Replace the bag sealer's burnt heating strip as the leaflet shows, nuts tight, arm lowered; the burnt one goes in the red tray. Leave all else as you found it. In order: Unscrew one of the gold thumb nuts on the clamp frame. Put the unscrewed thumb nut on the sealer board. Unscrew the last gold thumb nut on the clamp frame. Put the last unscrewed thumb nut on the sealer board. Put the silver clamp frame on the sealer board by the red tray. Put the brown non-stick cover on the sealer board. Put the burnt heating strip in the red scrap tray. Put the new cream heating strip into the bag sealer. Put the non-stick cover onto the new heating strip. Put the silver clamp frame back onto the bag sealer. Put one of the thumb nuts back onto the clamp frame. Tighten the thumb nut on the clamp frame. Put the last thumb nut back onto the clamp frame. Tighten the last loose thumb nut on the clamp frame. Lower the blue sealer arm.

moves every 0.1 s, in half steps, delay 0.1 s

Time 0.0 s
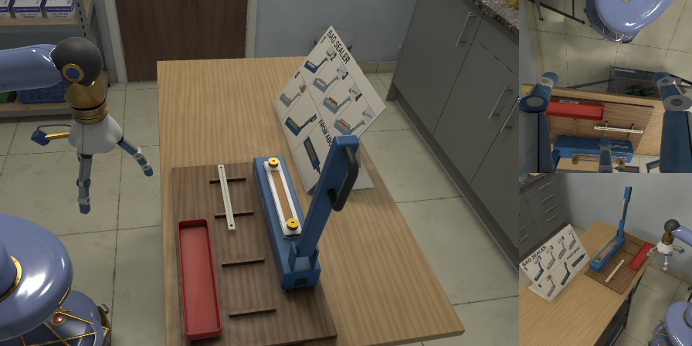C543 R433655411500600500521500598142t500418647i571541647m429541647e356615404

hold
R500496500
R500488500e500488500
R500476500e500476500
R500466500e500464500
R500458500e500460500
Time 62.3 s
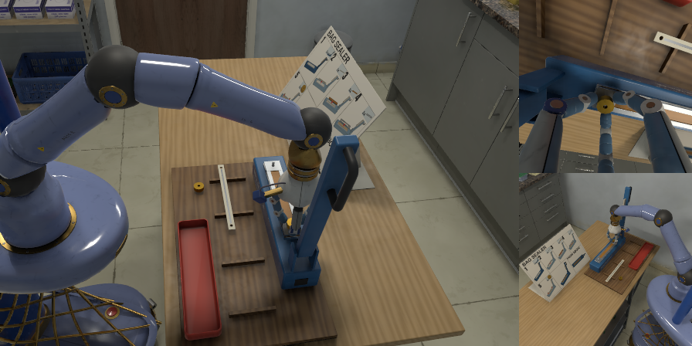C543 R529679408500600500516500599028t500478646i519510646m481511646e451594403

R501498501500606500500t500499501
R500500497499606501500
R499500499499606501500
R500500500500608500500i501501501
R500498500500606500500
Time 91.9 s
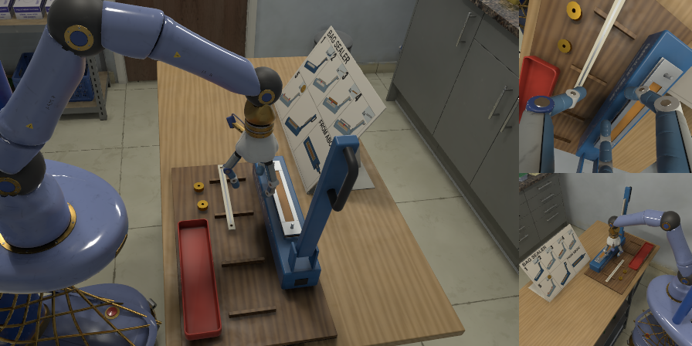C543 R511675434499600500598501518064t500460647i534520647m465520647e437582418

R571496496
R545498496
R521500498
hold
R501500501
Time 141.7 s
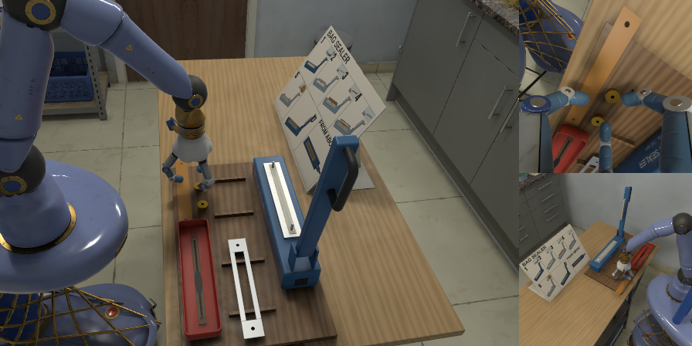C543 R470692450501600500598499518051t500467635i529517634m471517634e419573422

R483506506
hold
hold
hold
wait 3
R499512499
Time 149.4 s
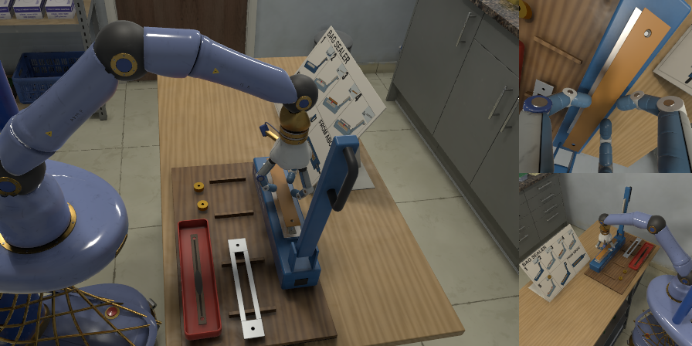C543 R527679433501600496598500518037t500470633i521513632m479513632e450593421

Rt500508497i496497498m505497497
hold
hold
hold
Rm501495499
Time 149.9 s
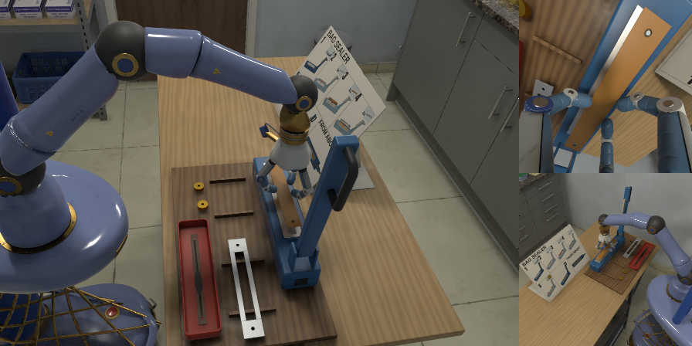C543 R527680433501600494598500518035t500471633i519514631m481514631e450593422

hold
hold
R500498500499502499500
R501496501497502500500i499495498m500495499
R500496503497502500500
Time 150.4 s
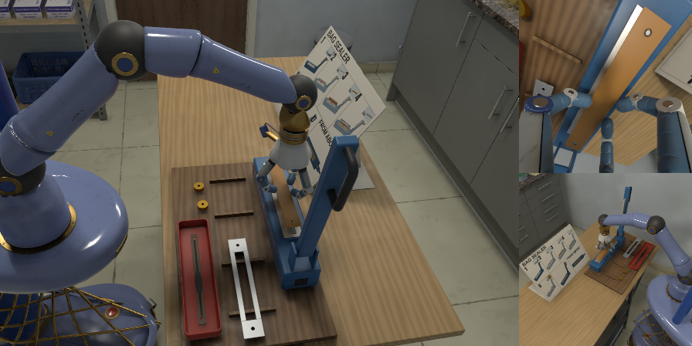C543 R527680433502600494599500517034t500471634i519513631m482514631e450593422

hold
R499498501500500500500
hold
R499500501i500496499m499495500
R499500501500498500500
hold
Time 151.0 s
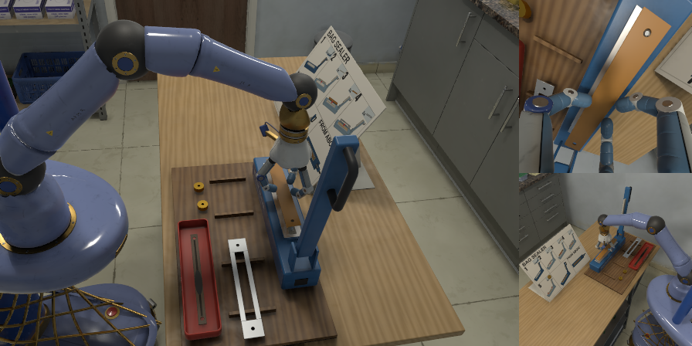C543 R527680433501600493599500517034t500470634i519513631m481513631e450593423

R500500500t500507496i499497498m502497498
R500500497
hold
R501498499499502499500
hold
hold
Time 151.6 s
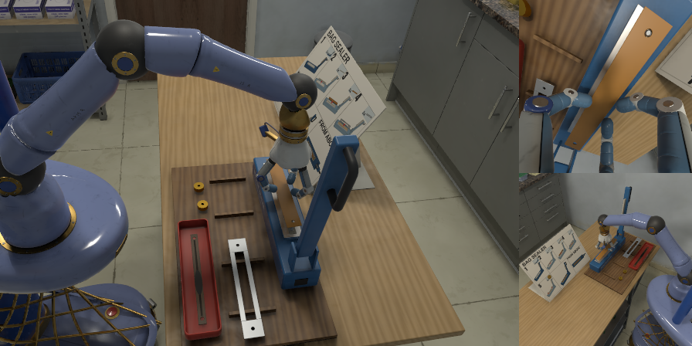C543 R527680433502600492598500517034t500471634i519513630m481514631e450593423

hold
R500500500499502501500
hold
R500500503
R499500501499498499500
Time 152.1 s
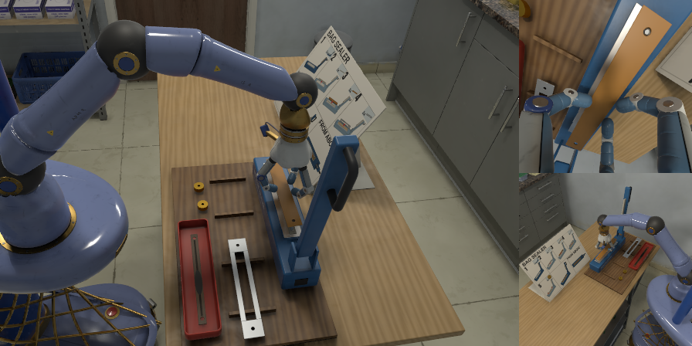C543 R527680433501600491599500516034t500471634i519513630m482514630e450593423

hold
hold
R500500500
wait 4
Ri499496500m500495499
hold
hold
R500502500501502501500
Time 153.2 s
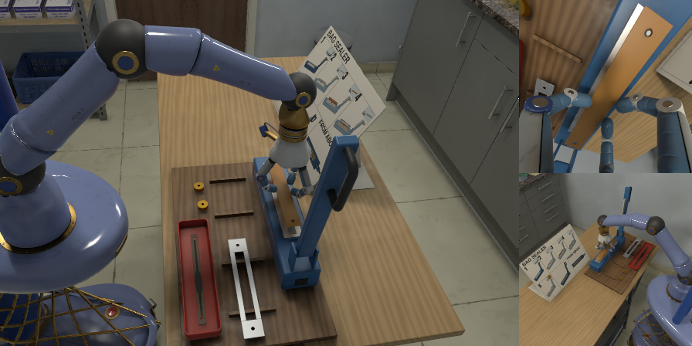C543 R527680433502600491598500517034t500471634i518513630m482514631e450593423

R500504500503502500500
R501504499503502500500
R501502499503500500500
R501502499
R500502500503500500500
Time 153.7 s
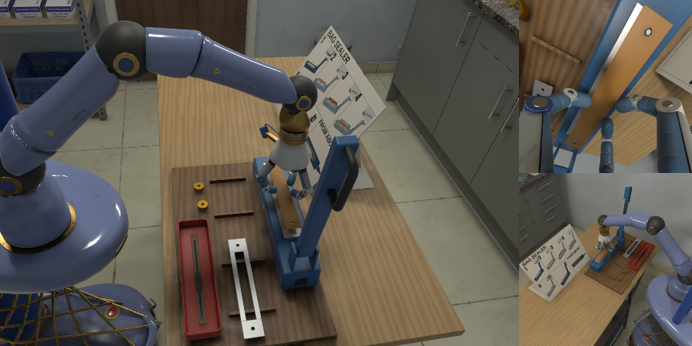C543 R527681433501600493599500517034t500470634i518513630m482513631e450593422

R500504500
R500504500
R500502500501502501500
hold
hold
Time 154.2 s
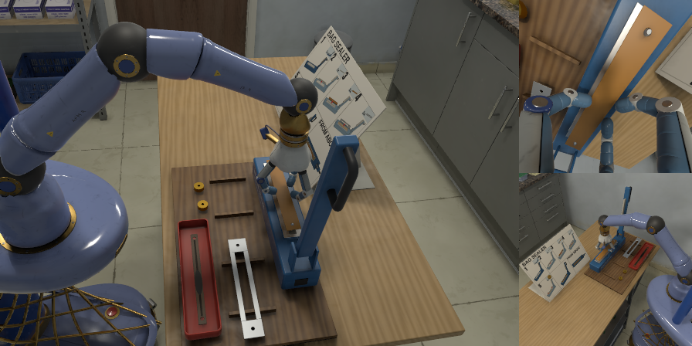C543 R527682433501600495599500516034t500470634i518513631m482513631e450593422

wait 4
R500504500501500499500
R500508500503500500500
R500510500
R500512500
R500510500
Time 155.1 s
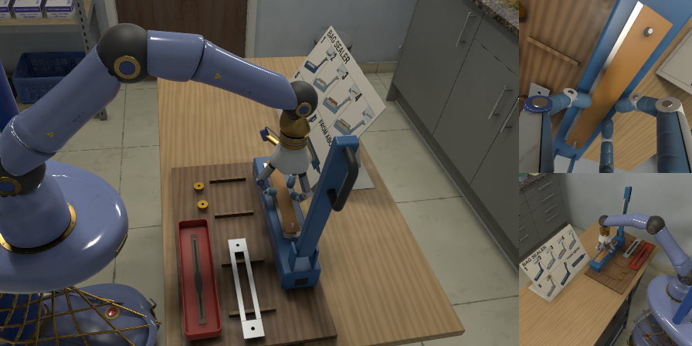C543 R527683433501600496599500517034t500470634i518513631m482513631e451594421

R500506500
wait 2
Rt500506497i500497499m500497499
Rt500502499i500499500m500499500
Rt500499501i501500500m499500500
Ri501501500m499501500
Rt500497503i502501500m498501500
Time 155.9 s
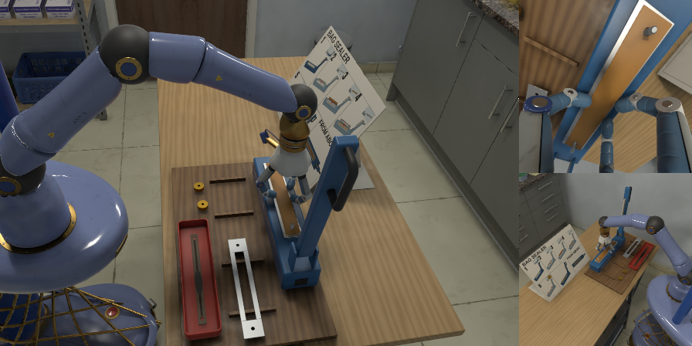C543 R527684433501600496599500517034t500470634i518513631m482513630e451594421

Rt500498503i503502500m497502500
Rt500494507i507504502m493504503
Rt500490506i510504506m491504506
Rt500489505i509503506m491503506
Rt500492501
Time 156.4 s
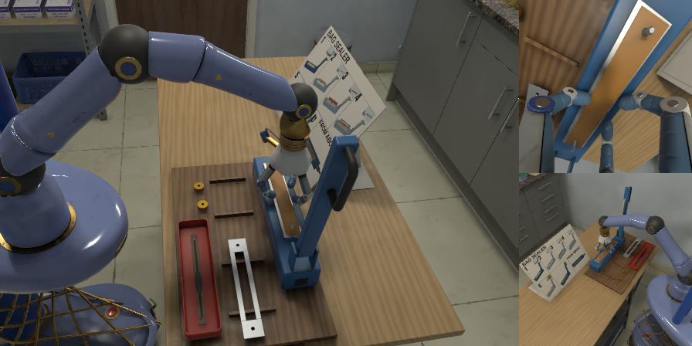C543 R527684433501600496599500516045t500468638i525517633m475517633e451594421

Rt500492501
Rt500493499
Rt500499500i501500500
Rt500504499
hold
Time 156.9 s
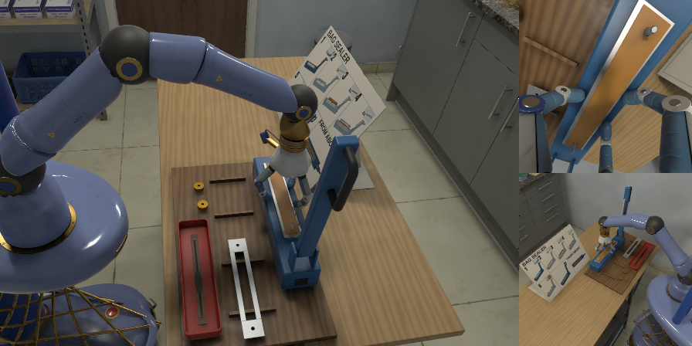C543 R527685433501600496599500516058t500459638i530518637m470518637e451594421

hold
R500498500t500502499
R500496500t500501499
R500490500
R499472499
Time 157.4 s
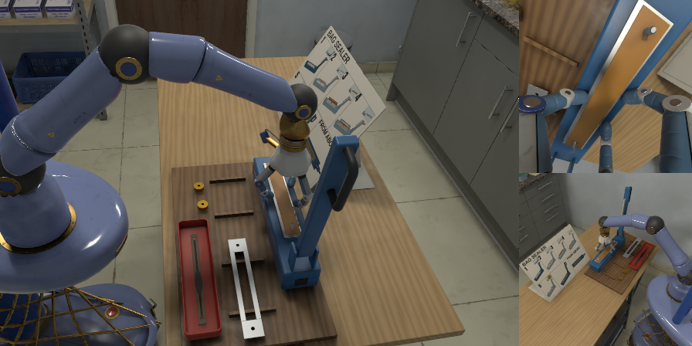C543 R527684433501600496599500516055t500464637i531518637m470518637e451594421

R499456499
R500456500
R501464501
R500480500
hold
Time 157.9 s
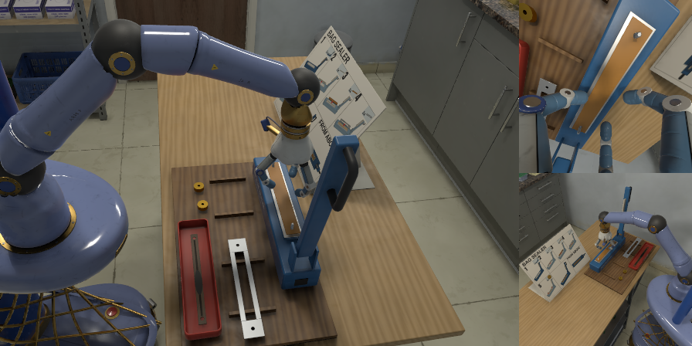C543 R527675433501600496599500516055t500464637i531518637m470518637e449592421

hold
hold
Rt500498502i502501502m497501502
Rt500487508i511506508m489506508
Rt500471511i525514511m475514511
Rt500462507i532518507m468518507
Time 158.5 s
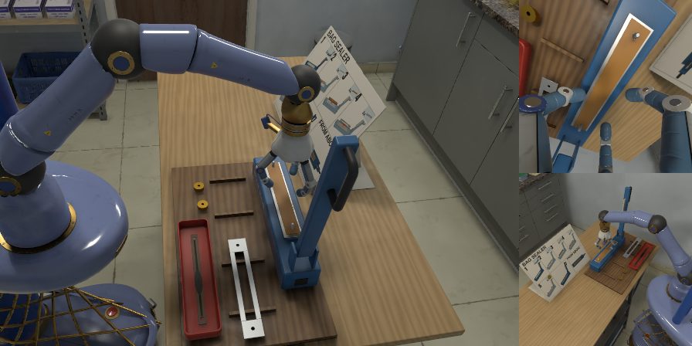C543 R527674433501600496599500516072t500456643i538522643m462522643e449592421

Ri527516502m472515502
Rt500482498i517510498m483509498
hold
hold
Ri501501500m499501500
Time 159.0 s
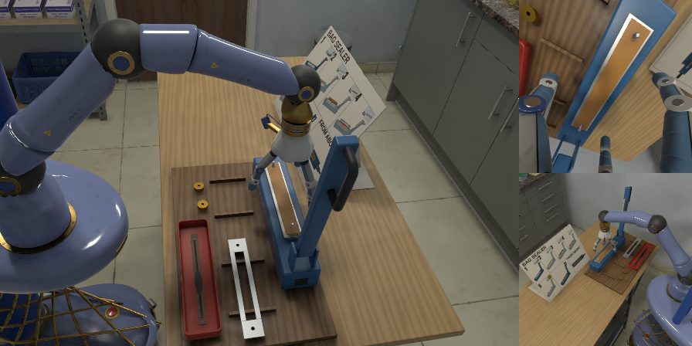C543 R527674433501600496599500516142t500418647i570541646m430540647e449592421

hold
R499500499t500508500i495497500m505497500
R494500492t500513500i490494500m510494500
R487500482t500512500i490494500m510494500
R475500471t500509500i490494500m510495500
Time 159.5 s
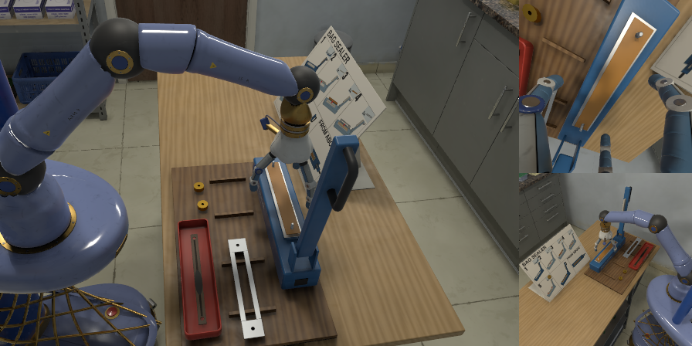C543 R526674432501600496599500516130t500428647i563537647m437536647e448591421

R465502458501498501500t500506500i490494500m510494500
R458502446t500504500i490494500m510494500
R454504439501500501500t500505500i490494500m510494500
R454506439t500506500i490494500m510494500
R459510436501500501500t500508500i490494500m510494500
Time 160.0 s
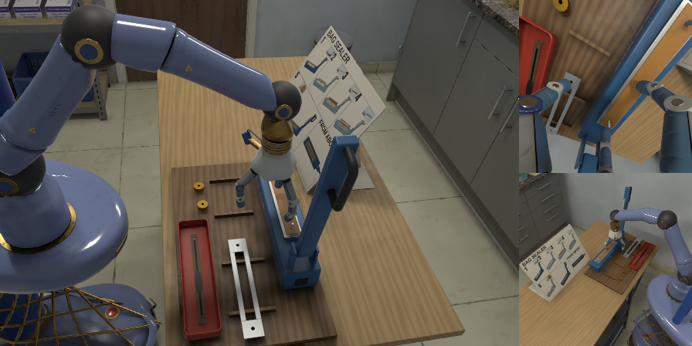C543 R515675419501600497599500517100t500438647i549528647m451528647e441584415

R471516433t500508500i490494500m510494500
R479522430501498501500t500509500i491495500m509495500
R487526429t500509500i496498500m504498500
R492530428t500508500i496498500m504498500
R493532429501500501500t500510500
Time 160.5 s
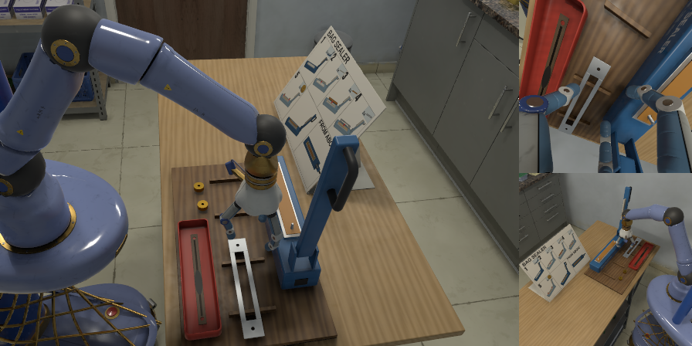C543 R509681400500600499598500518073t500451647i537521647m463521647e437581408

R495530434t500502500i495497499m506497499
R496526441t500501500i499499500m501499500
R495520453t500501500i499500500m501500500
R497512469t500506499i496498499m504498499
R498506482501500499500t500504500i501501500m499501500
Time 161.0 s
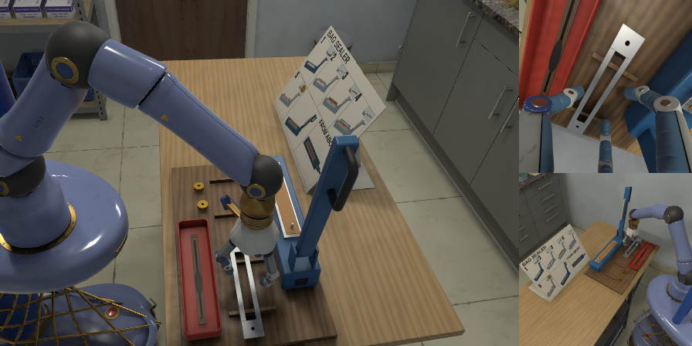C543 R508688384500600500598501518064t500457647i534519647m467519647e440584400

Rm498501500
hold
R500500500
hold
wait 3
R500510500
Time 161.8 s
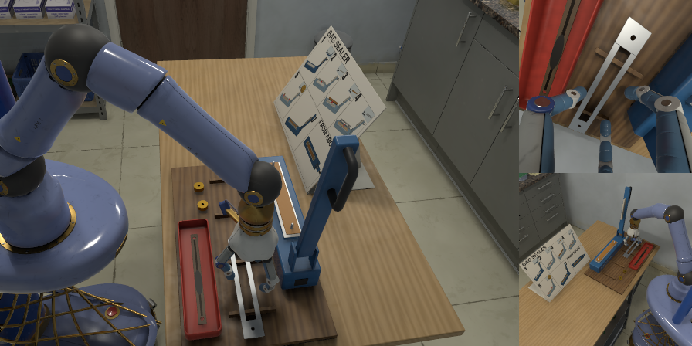C543 R508689383500600500598500518064t500460647i535520646m466520646e440585399

R499520501
R497528500
R497528500
R499524499
R500518500
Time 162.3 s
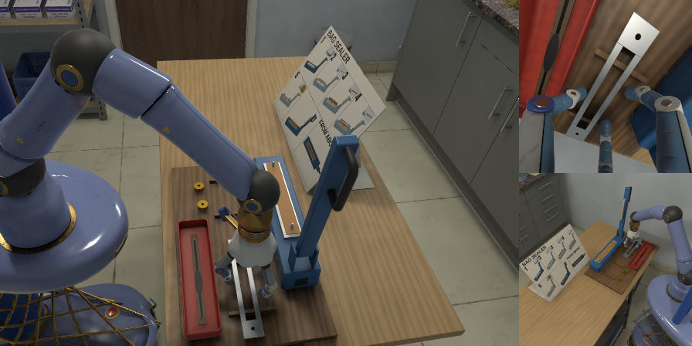C543 R507694383500600500598500518064t500460647i535520646m466520646e442586399

R500514500
R500512500
R500508500
hold
hold
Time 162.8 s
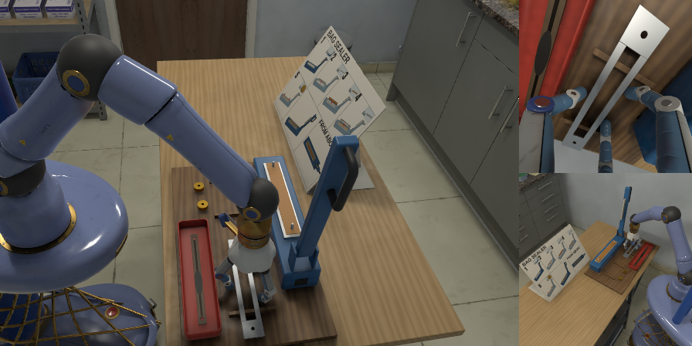C543 R508698383500600500598500518064t500460647i535520646m466520646e444588398

hold
Rt500506500i495497500m504497500
Rt500511500i491494500m509495500
Rt500503499i496497499m504498499
Rt500505498i494496498m507496498
Rt500507497i493495497m507494497
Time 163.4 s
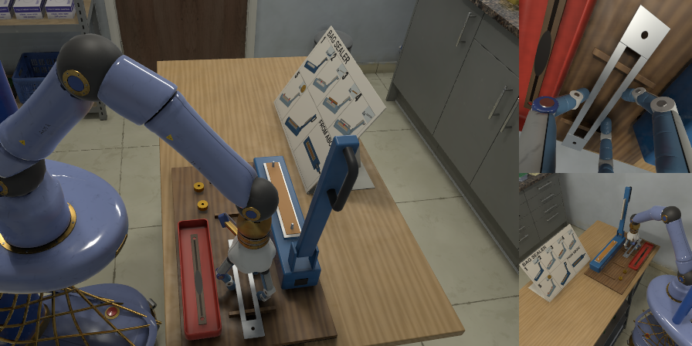C543 R507698383500600500598500518054t500464647i530518646m471518646e444588398

Rm505495498
Rt500510498i494495499m505494499
Ri496494499
Rm504494499
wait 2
R500496500t500509498i497493499m504493498
R500492500
R500488500
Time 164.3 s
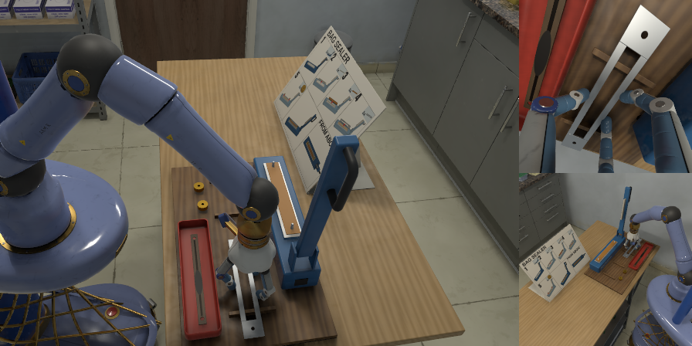C543 R508698383500600500598500518049t500465647i526517646m474517646e444588398

R500486500i498494498m503493498
R500484500
R500482500
R500482500m502493498
R500482500
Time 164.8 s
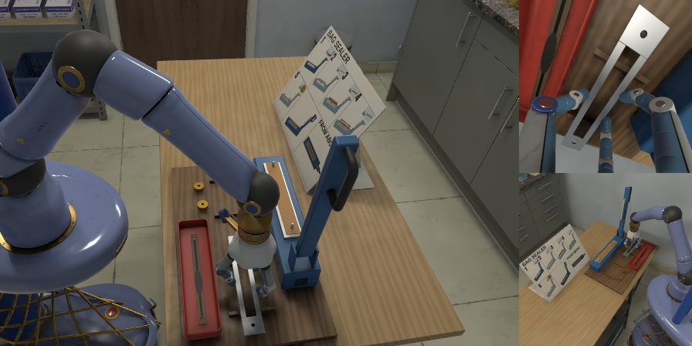C543 R508694383500600500598500518049t500464647i526516646m474516646e442586399

hold
Ri494496498m507496498
hold
hold
R500492511
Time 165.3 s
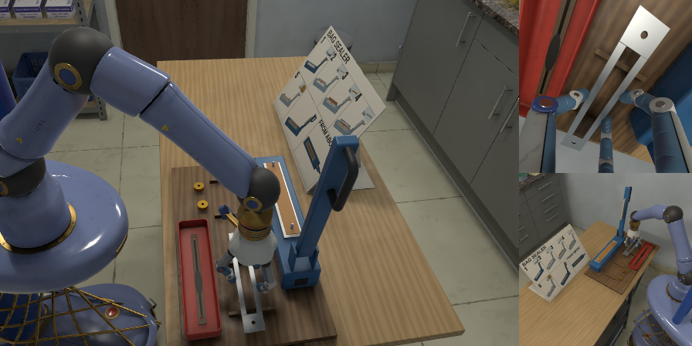C543 R508692383500600500598500518047t500465647i525517645m475517645e441585399

R502484530i496494498m503494498
R504472554
R506462575497500500500
R507454588
R510454593
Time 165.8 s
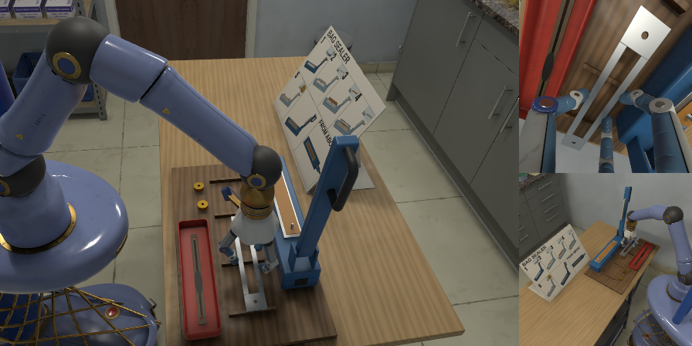C543 R508687394500600499598500518046t500465647i524517645m476516645e439583404

R519458593
R527466593
R538478590i497493499m502494499
R544488578
R538492556500500500500
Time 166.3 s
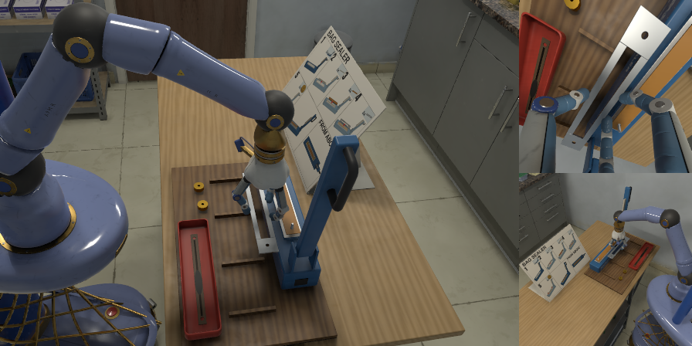C543 R514677419500600499598500518047t500465647i524517645m476516645e440583413

R525494535
R512498517
hold
hold
hold
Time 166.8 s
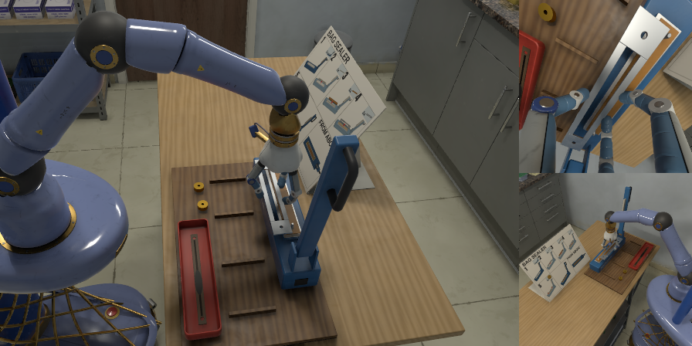C543 R520676428500600499598500518047t500465647i525516646m476516645e444587417

hold
hold
Ri498493498m501493499
hold
hold
R509498508
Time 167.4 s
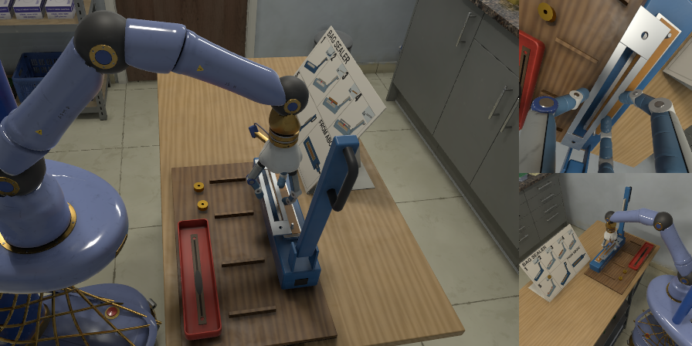C543 R520676428500600499598500518047t500465647i524516645m475516645e444587417

R517500517
R522502521
R522502518
R517500514
R512500511499500499500
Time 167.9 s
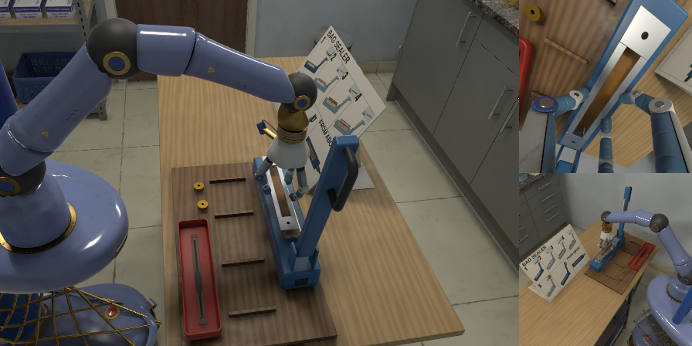C543 R525676432500600499598500518047t500465647i524516645m475516645e448590419

R506500508
R503502506499500499500
R501504501499500499500
R500504500
R500502500499502499500i499493499
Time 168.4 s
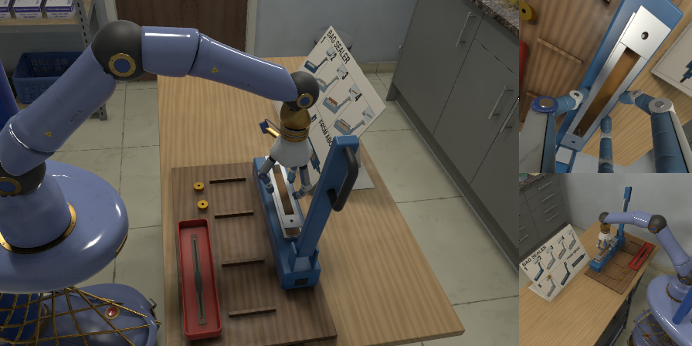C543 R526677433501600497598500518047t500465647i524516645m475516645e449592420

R500502500
R500502500497500500500
hold
hold
hold
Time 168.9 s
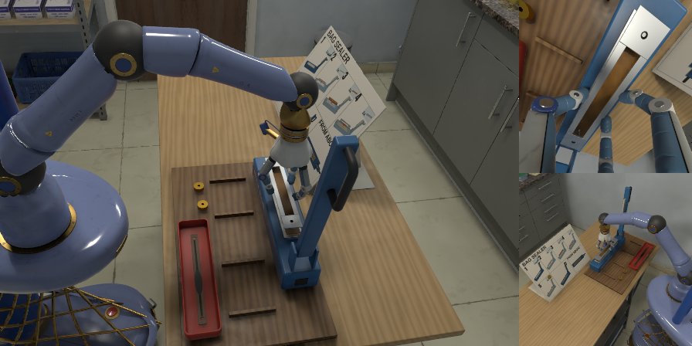C543 R527678433501600496598499518047t500464647i525516645m475516645e449592421

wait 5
R500500500501500501500
R500502500504498501500
R500504500
R500502500
R500502500503500500500
hold
